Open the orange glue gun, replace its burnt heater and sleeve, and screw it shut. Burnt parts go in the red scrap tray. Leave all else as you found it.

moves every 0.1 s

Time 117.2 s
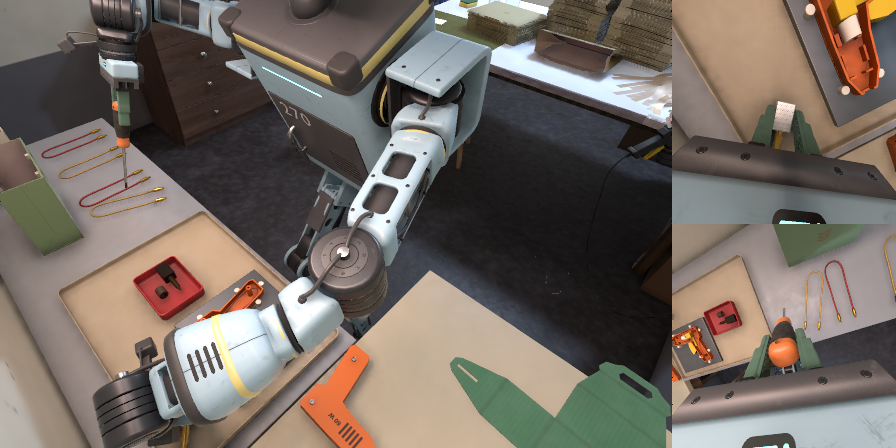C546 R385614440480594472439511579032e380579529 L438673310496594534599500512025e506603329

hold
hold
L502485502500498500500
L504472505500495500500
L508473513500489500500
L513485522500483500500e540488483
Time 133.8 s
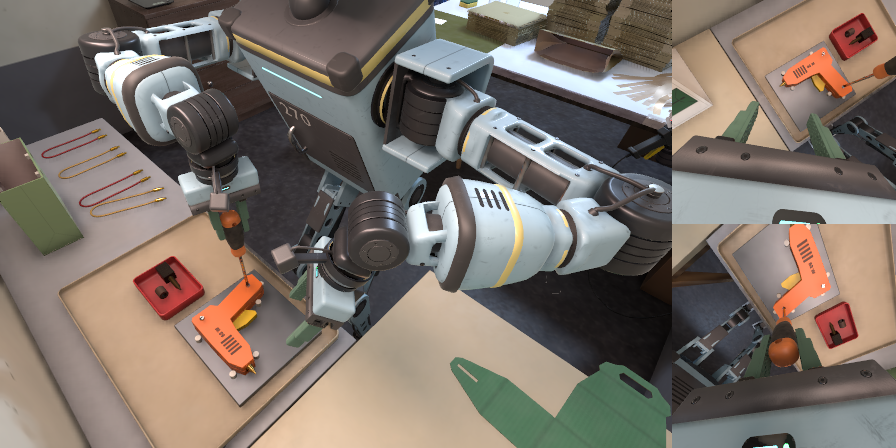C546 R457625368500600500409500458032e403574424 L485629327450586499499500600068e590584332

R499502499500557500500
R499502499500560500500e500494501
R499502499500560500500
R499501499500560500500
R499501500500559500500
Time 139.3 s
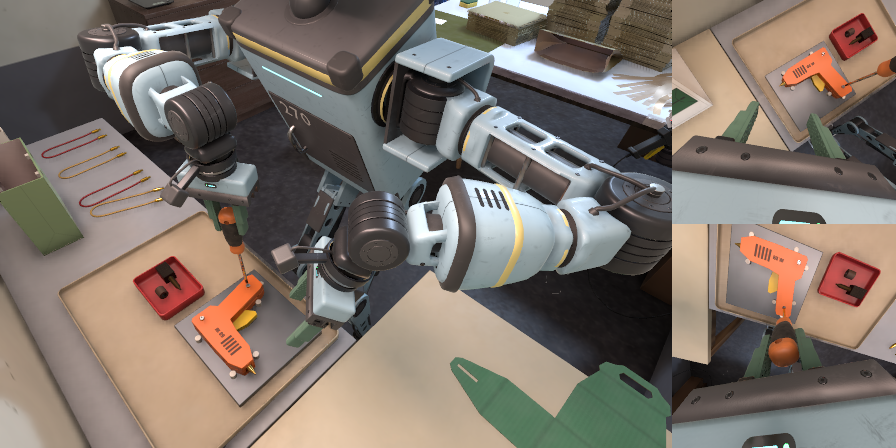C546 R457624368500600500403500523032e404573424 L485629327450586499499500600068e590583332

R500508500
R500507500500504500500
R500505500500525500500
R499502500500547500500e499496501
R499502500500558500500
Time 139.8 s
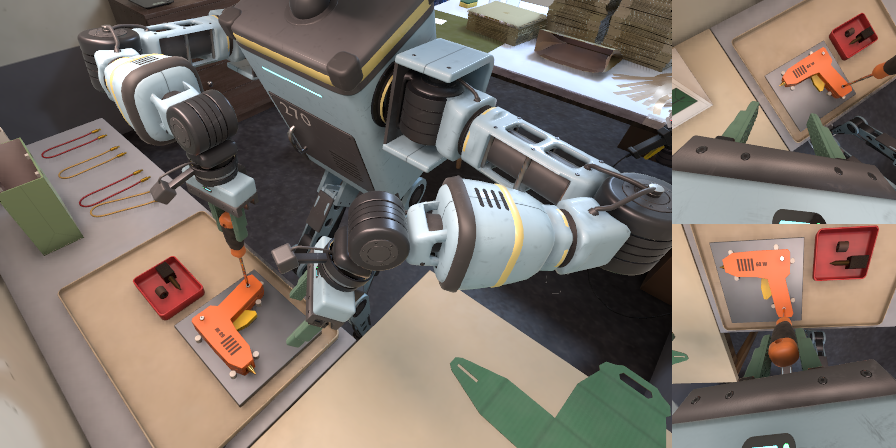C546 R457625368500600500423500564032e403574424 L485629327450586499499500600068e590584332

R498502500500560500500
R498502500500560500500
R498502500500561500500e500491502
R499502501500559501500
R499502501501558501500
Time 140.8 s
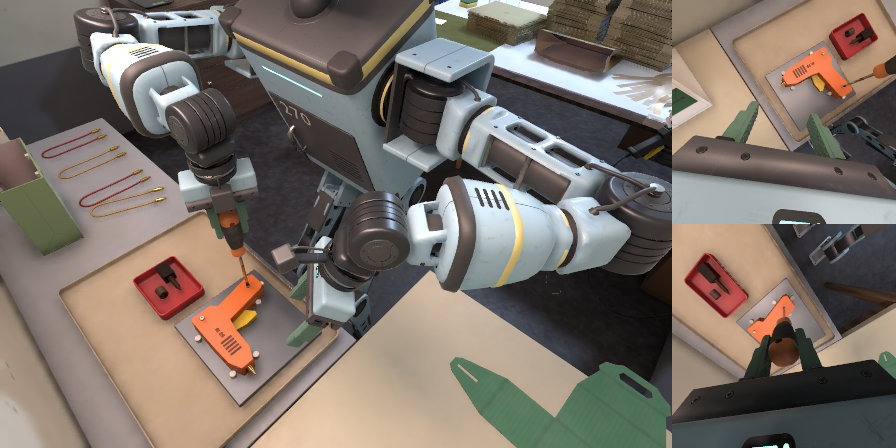C546 R457626369501600499597499525032e403567425 L485629327450586499499500600068e590583332

R501501501501560500500
R501501501501559500500
R501501500501560500500
R501501500501560500500
R501501500501560500500
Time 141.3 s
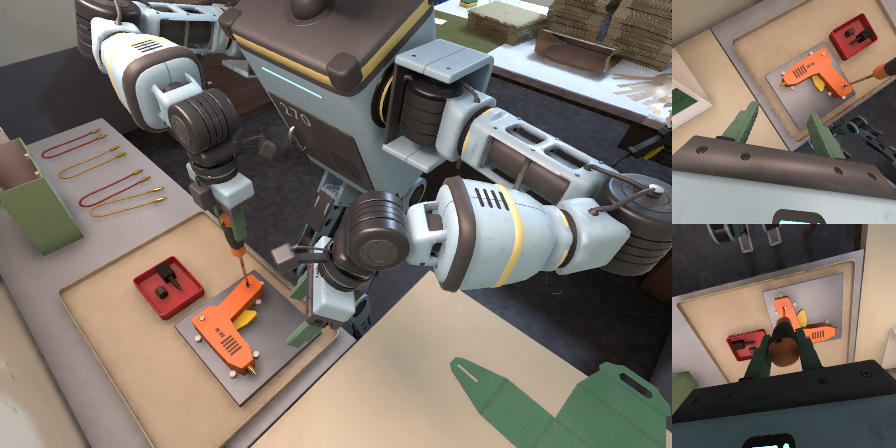C546 R457626369500600499565499424032e405561426 L485629327450586499499500600068e590584332

R501501499501560500500
R500501499501560500500e507487500
R500501499501560499500
R500501499500559499500
R501497499500540500500
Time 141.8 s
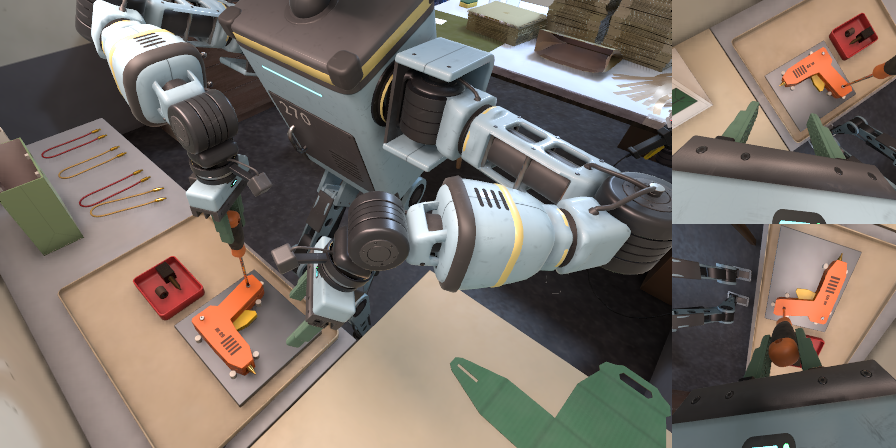C546 R457626369500600500464500407032e408555426 L485629327450586499499500600068e590583332

R501493499500515500500
R500493500500483500500
R499495501500456500500
R499498501500443500500
R500498500499441500500
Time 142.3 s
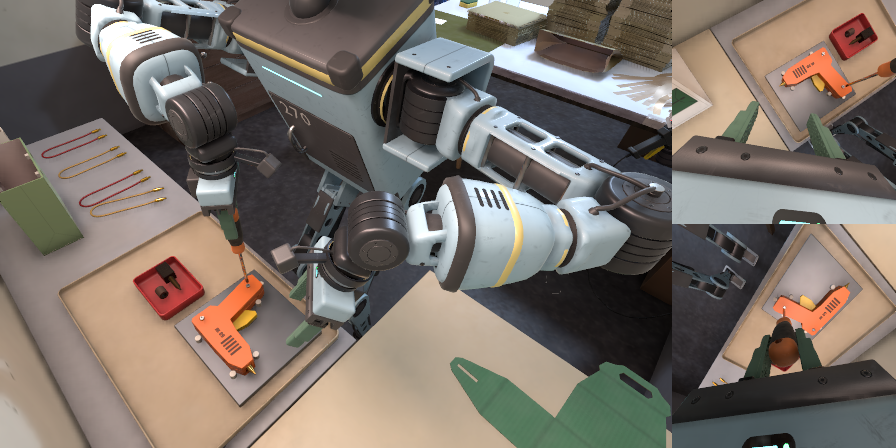C546 R457623369500600500521500402032e407556426 L485629327450586499499500600068e590583332

R500498501499441500500e496507500
R499498501499441501500
R499499501499440501500
R499500501500440500500
R499500500500440500500
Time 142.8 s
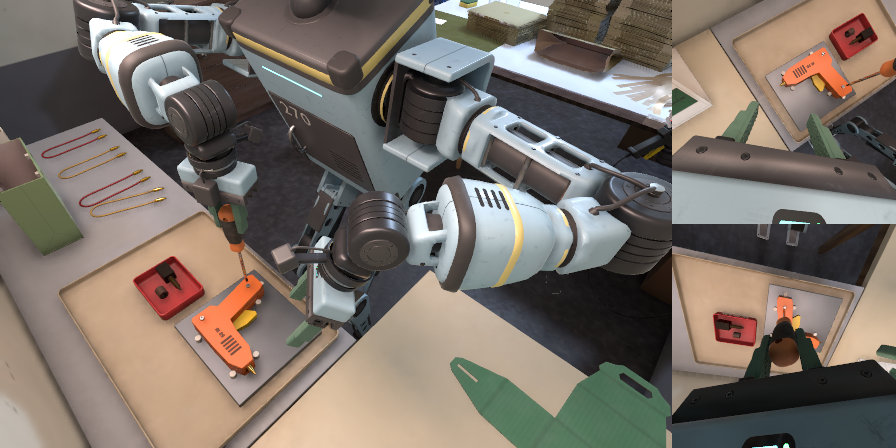C546 R457623369500600500597500476032e405562426 L485629327450586499499500600068e590583332

R499500499499440500500
R499500499499440500500
R500500500500440500500
R500500499500441501500
R500500499499440500500
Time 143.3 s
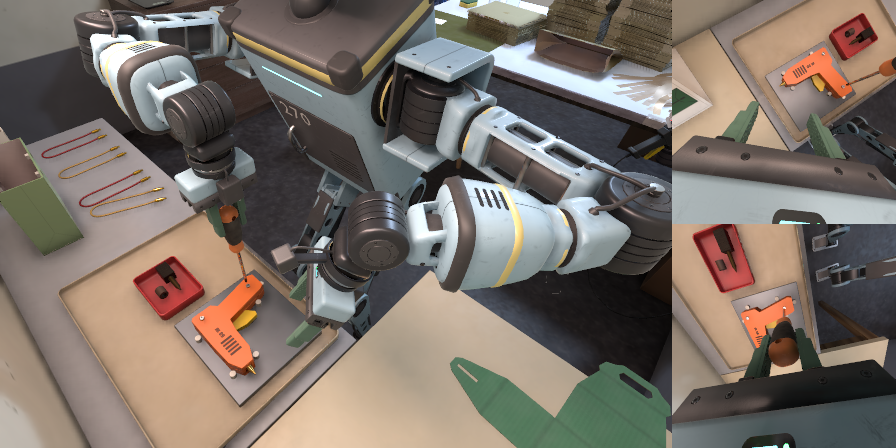C546 R456623369500600500564500577032e404568425 L485629327450586499499500600068e590583332

R500500499499440500500e499506499
R500500499500441500500
R500499499500440500500
R501499499499440500500
R501501500499440500500
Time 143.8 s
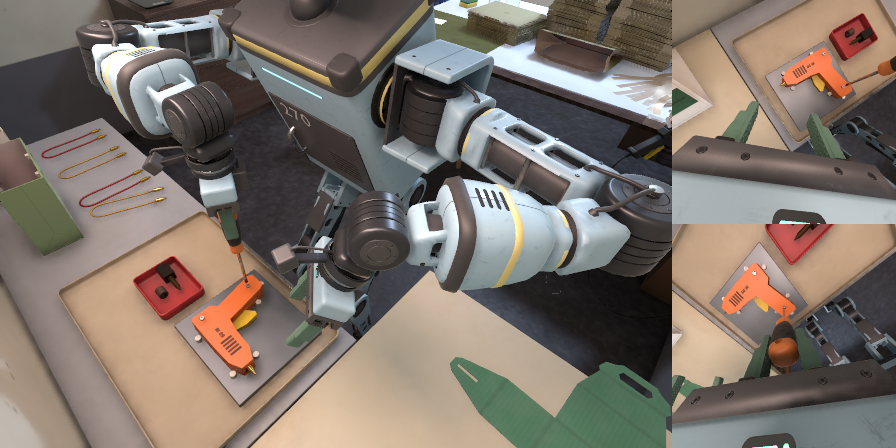C546 R457623368500600500459500591032e403572424 L485629327449586499499500600068e590584332

R501500500500440501500e501503499
R501500500500440501500
R501500499500442500500
R501501500500460500500
R500500500500483500500
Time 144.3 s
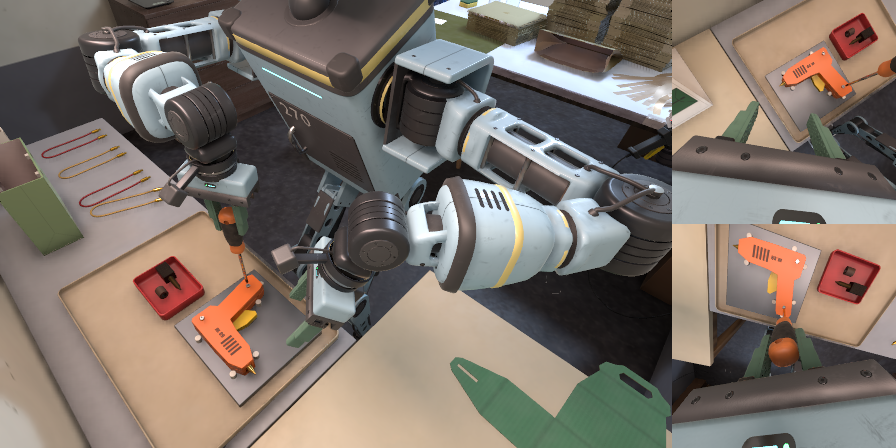C546 R457623368500600500403500524032e404574423 L485629327450586499499500600068e590584332

hold
hold
R500503500
R500506500
R499507500
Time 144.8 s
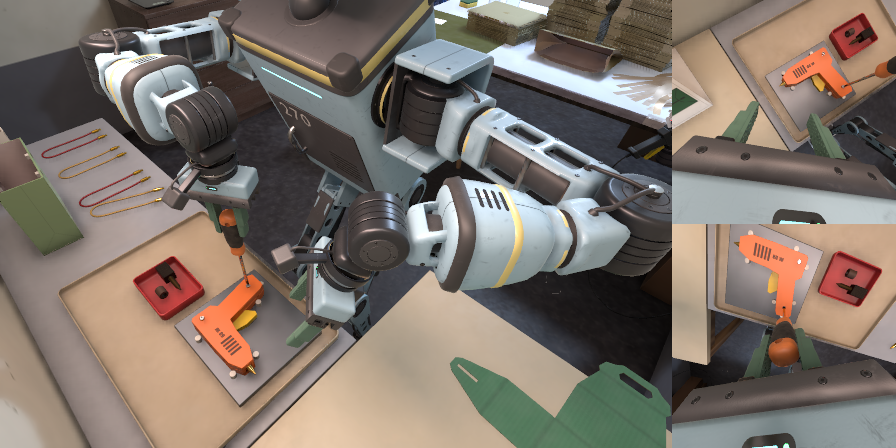C546 R457624368500600500403500523032e404575423 L485629327450586499499500600068e590584332

R499507500500504500500
R499504501500525500500
R499502501500547500500
R499502500500558500500e499493502
R499502500501559500500
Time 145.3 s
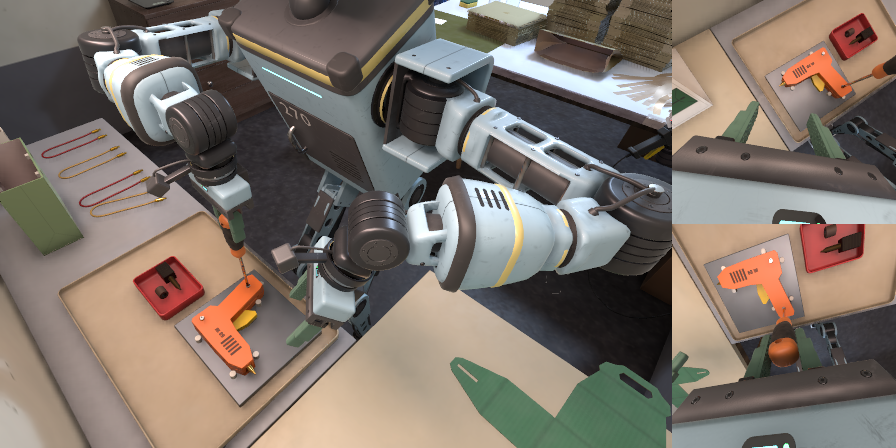C546 R457626368500600500439500580032e403574424 L485629327449586499499500600068e590584332

R499502500501558500500
R499501501500558500500
R499501501500557501500
R500501501501557501500
R500501500501557500500
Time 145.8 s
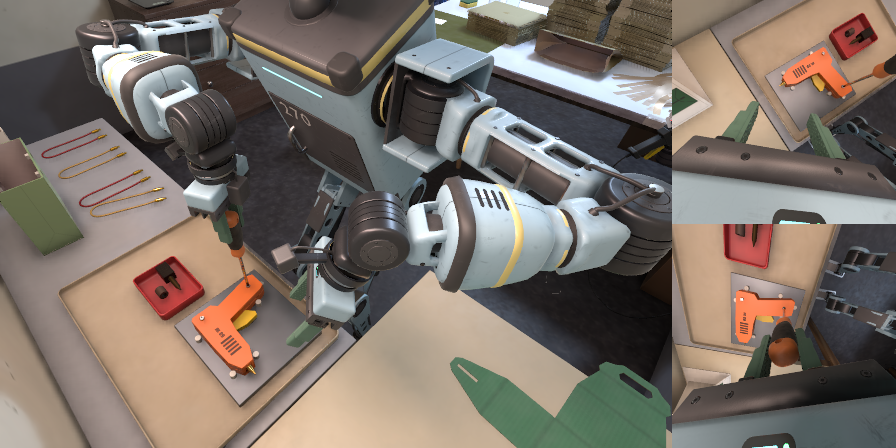C546 R457626368500600500541500591032e403572425 L485629327450586499499500600068e590584332

R500501501501557500500
R500501501501558500500
R500501501501559501500e503490500
R500501501501559501500
R501501500501560500500
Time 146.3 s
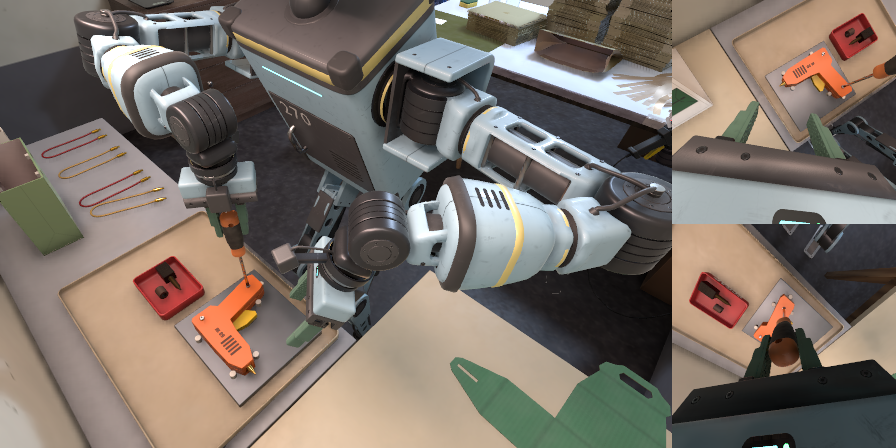C546 R457626369501600499600500505032e403568425 L485629327450586499499500600068e590583332

R500501500501560500500
R501501500501560500500
R501501500501560500500
R501501500501559500500e505488499
R501501499501560500500
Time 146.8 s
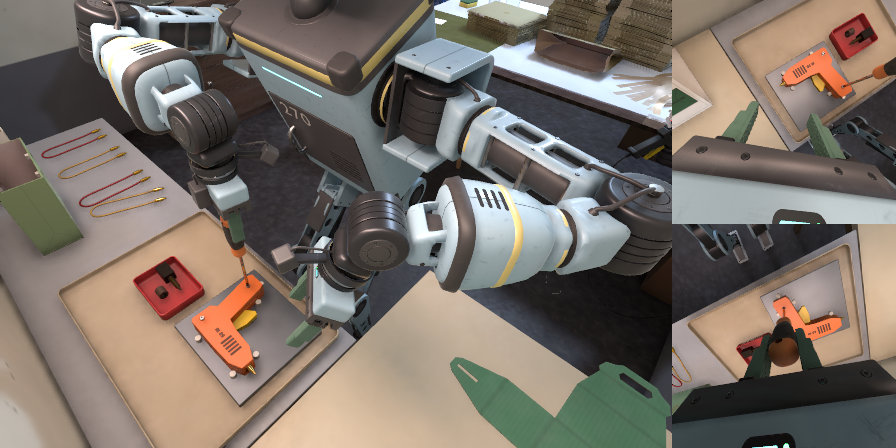C546 R457626369500600500548499412032e405563426 L485629327450586499499500600068e590583332

R501501499501560500500
R500501499501560500500
R500501499501559500500
R500498499500542500500
R500494500500517500500
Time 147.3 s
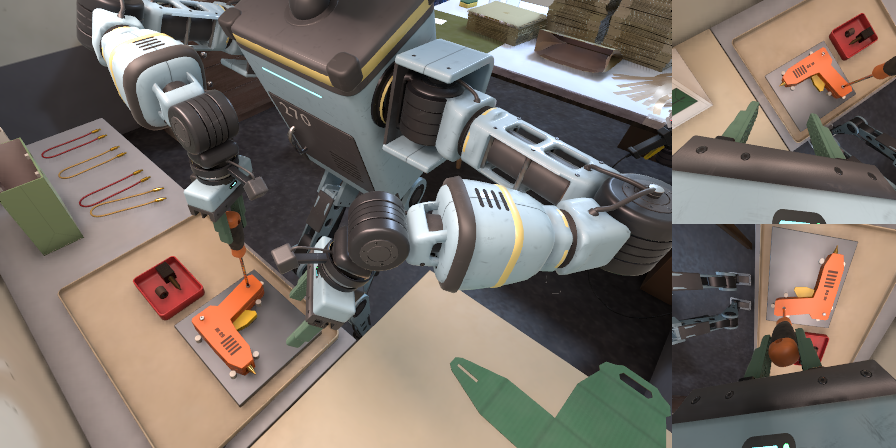C546 R457626368500600500458500409032e407558426 L485629327450586499499500600068e590584332

R500492500500486500500
R500494500500458500500
R500497500499444500500
R500498501499441500500
R499499501500441501500e497507500
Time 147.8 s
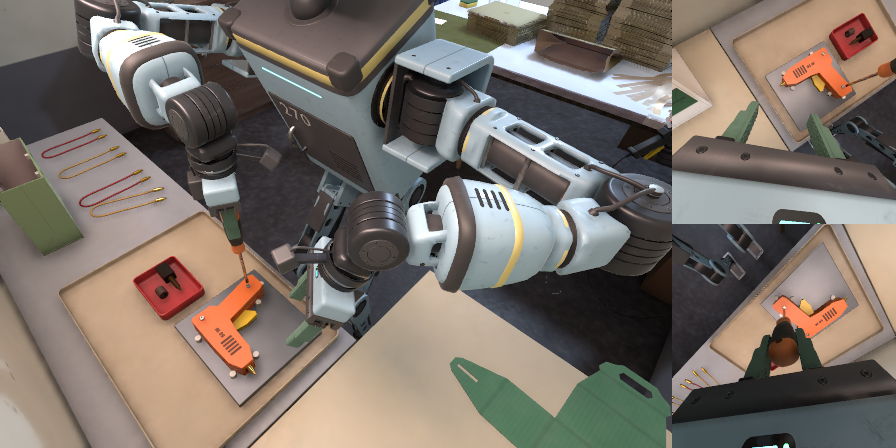C546 R457623369500600500540500408032e405561426 L485629327450586499499500600068e590584332

R499498501499441501500
R500499501499440500500
R500499500500440500500
R499500500500439500500
R499500500500440500500
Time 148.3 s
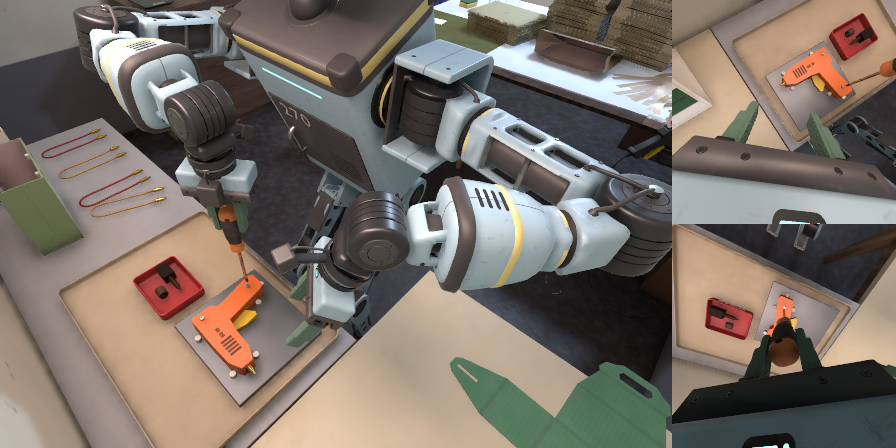C546 R457623369500600500600500496032e404566425 L485629327450586499499500600068e590584332

R499500500499441500500
R500500500499441500500e499504500
R500500499499441500500
R500500499500442500500
R500501499500443500500
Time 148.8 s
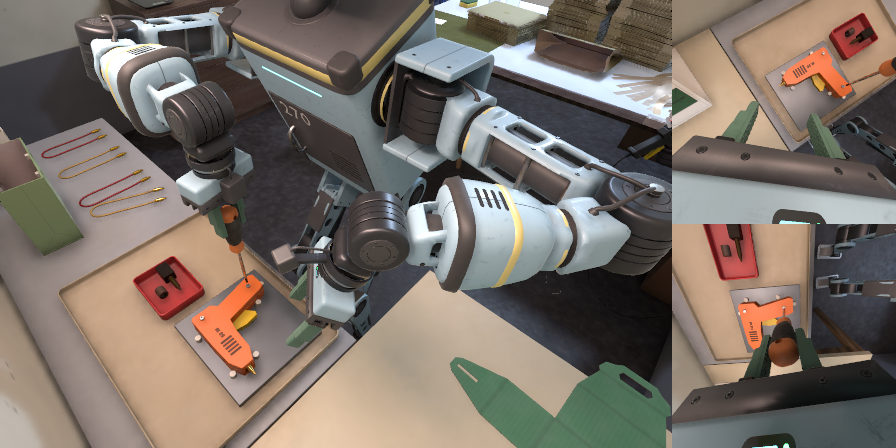C546 R456623369500600500549500587032e403570425 L485629327450586499499500600068e590583332

R500500499499443500500
R500500499499443500500
R500499500499443501500
R500500500500442501500
R501500500500442500500
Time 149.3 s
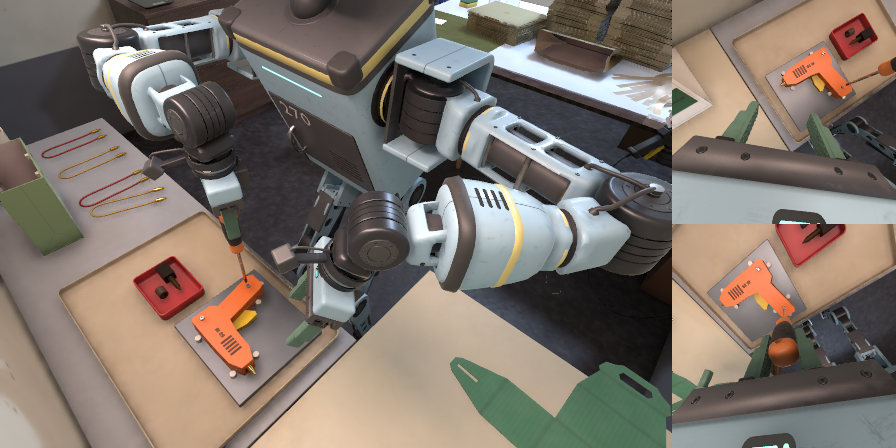C546 R457623368500600500447500585032e403573424 L485629327450586499499500600068e590583332

R501500499500441500500
R501500499499440500500
R501500500500452500500
R500500500500475500500
R500500500500492500500
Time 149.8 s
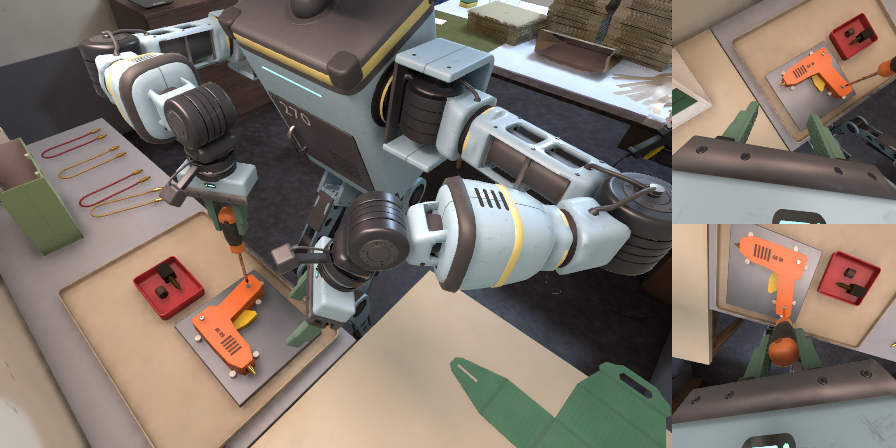C546 R457623368500600500403500523032e404576423 L485629327450586499499500600068e590583332

hold
hold
R500503500
R500506500
R500508500
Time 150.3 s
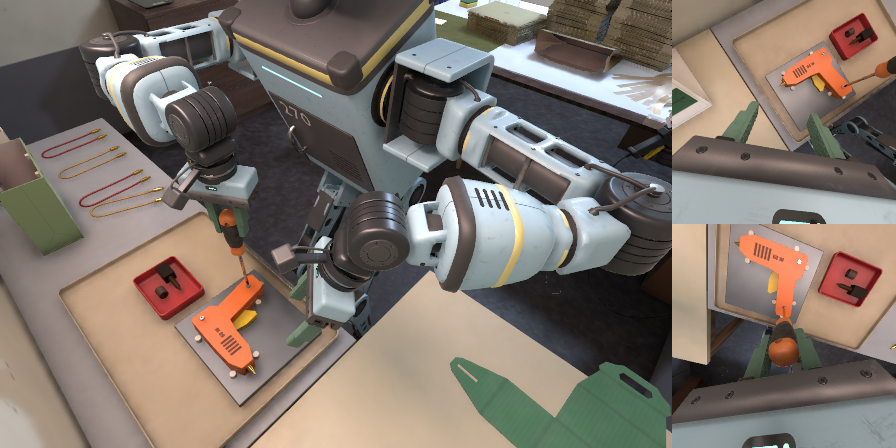C546 R457625368500600500403500522032e404576423 L485629327450586499499500600068e590583332

R500507500500504500500
R500504500500525500500e499497501
R500502500500547500500
R499502500500558500500
R499502500500560500500
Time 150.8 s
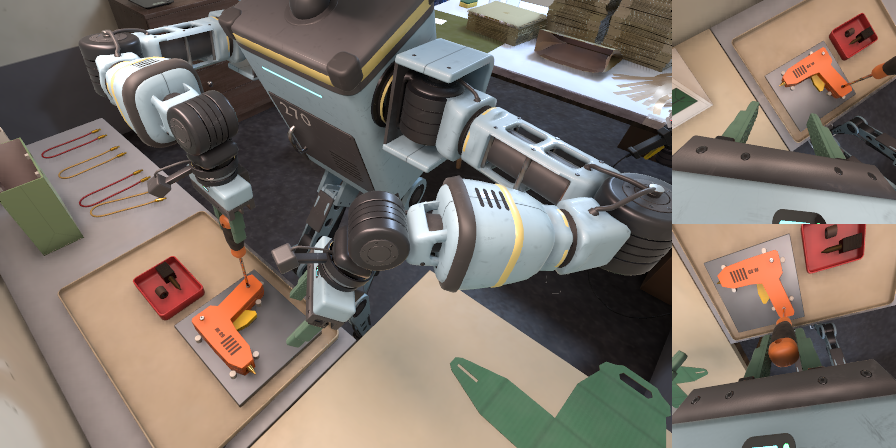C546 R457626368500600500439500579032e403576424 L485629327450586499499500600068e590584332

R499502500501560500500
R499502500501558500500
R499501501500557500500
R500501501500558500500
R500501501501558500500
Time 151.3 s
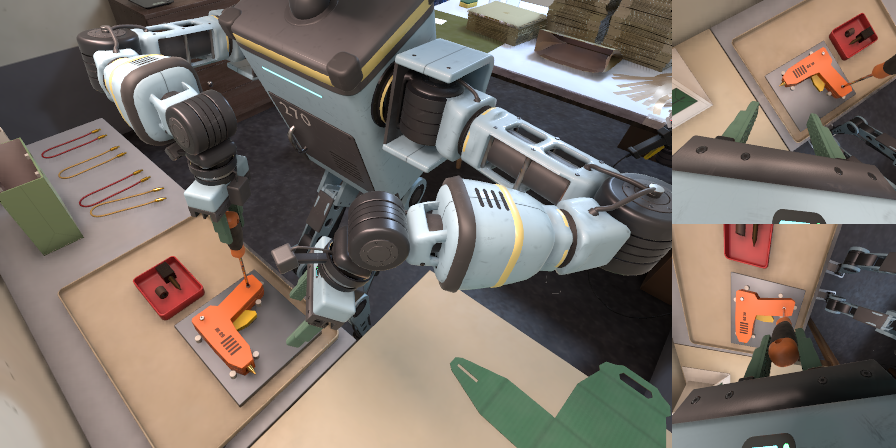C546 R457626368500600500542500591032e403574424 L485629327450586499499500600068e590584332

R500501500501557500500
R500501501501556500500e501490501
R500501501501557500500
R500501501501558500500
R501501500501558500500
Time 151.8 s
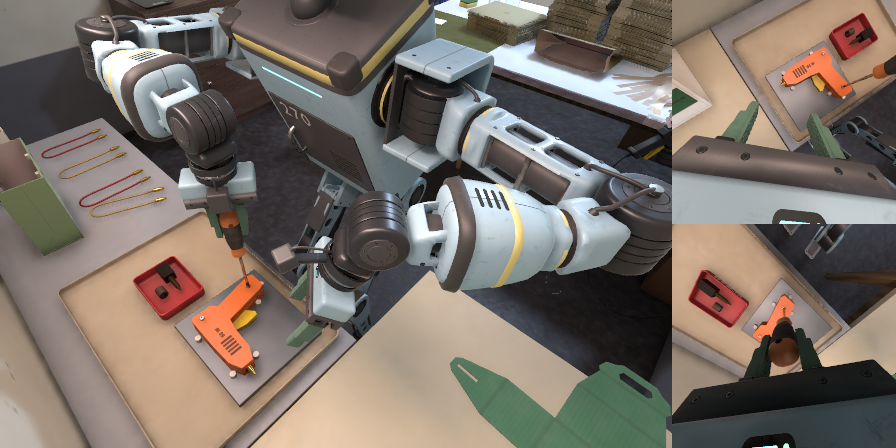C546 R457626369501600500600499508032e403570425 L485629327450586499499500600068e590584332

R501501500501559500500
R501501500501561500500
R501501500501561500500
R501501500501560500500
R501501500501560500500
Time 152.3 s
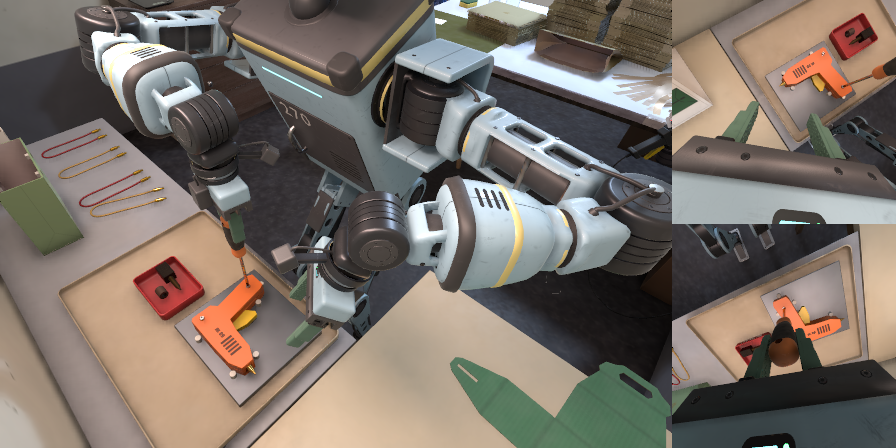C546 R457626369500600500550500413032e404566425 L485629327450586499499500600068e590584332

R500501499501560500500
R500501499501560500500
R500501499500560500500
R500498500500544500500
R500494499500520500500
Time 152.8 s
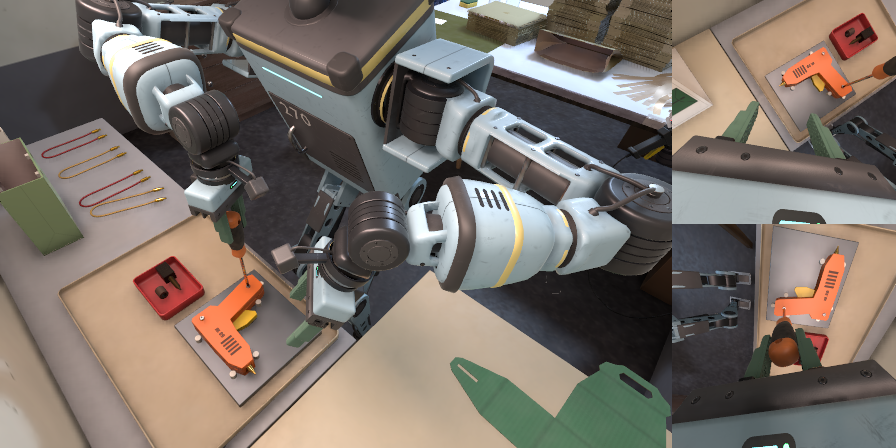C546 R457626368500600500459500409032e406562425 L485629327450586499499500600068e590584332

R500492499500489500500
R500495500500461500500
R500498501500445500500
R499498501499441500500
R499498501499440500500e497507500
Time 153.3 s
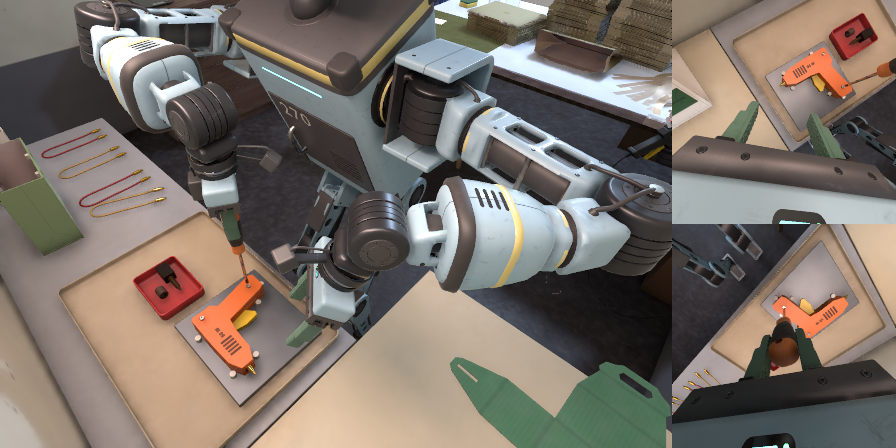C546 R457623369500600500537500407032e405564425 L485629327450586499499500600068e590584332

R500498501500440500500
R500498500500440500500
R500500500499440500500
R499500500499440500500
R499500500499441500500
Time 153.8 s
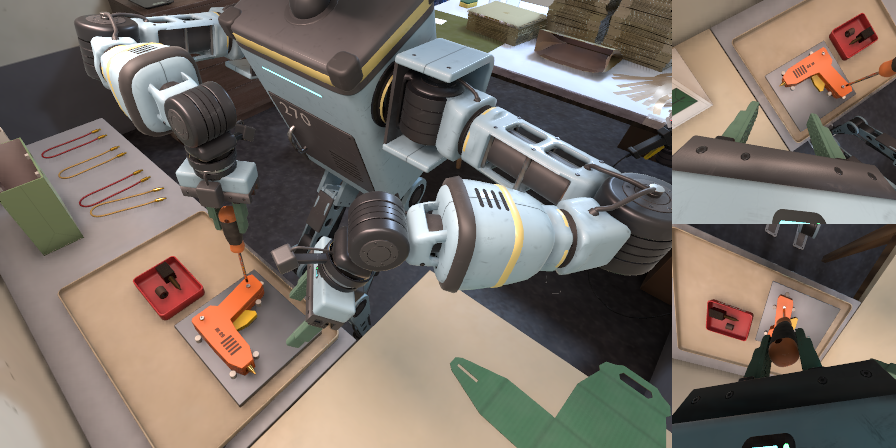C546 R457623369500600500600500494032e404569425 L485629327450586499499500600068e590583332

R499500500499441500500
R500500500500442501500
R500500499500443501500e501502499
R500500499500443500500
R500499500499443500500
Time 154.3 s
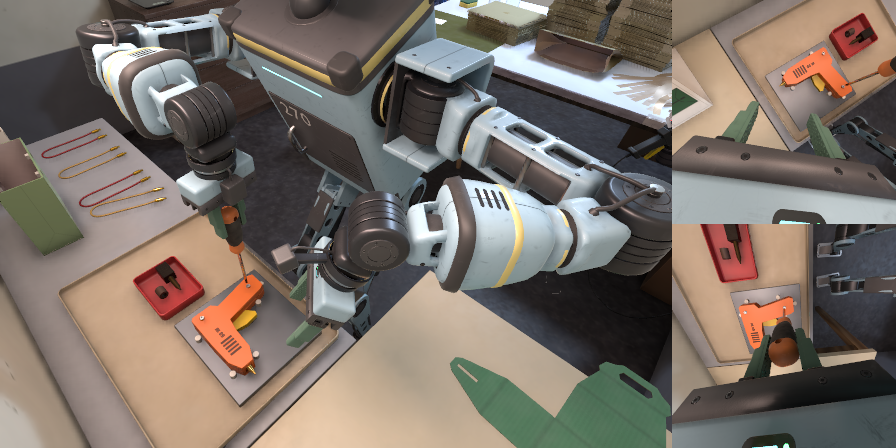C546 R457623368500600500553500585032e403571424 L485629327450586499499500600068e590583332

R500500500499443500500
R500500499500442500500
R500500499500443500500
R501500499500443500500
R501500500500442500500
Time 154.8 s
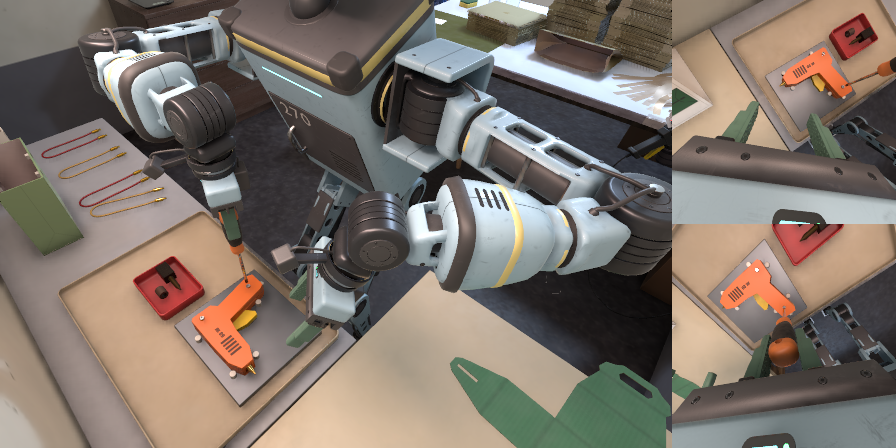C546 R457623368500600500451500587032e403575424 L485629327450586499499500600068e590583332

R501500500500440500500
R500500500499440500500
R500500500499448500500
R500499500500470500500
hold
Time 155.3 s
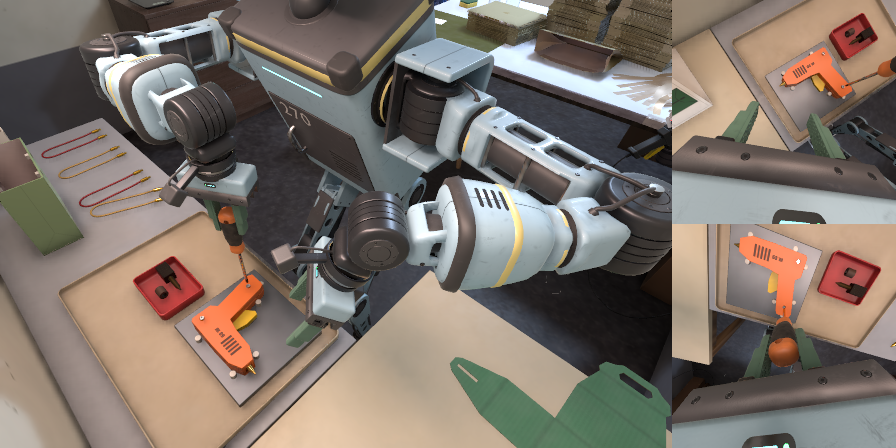C546 R457623368500600500403500523032e404577423 L485629327450586499499500600068e590583332

hold
R501504500500500500500
R501508501
R500509501
R500507500500504500500
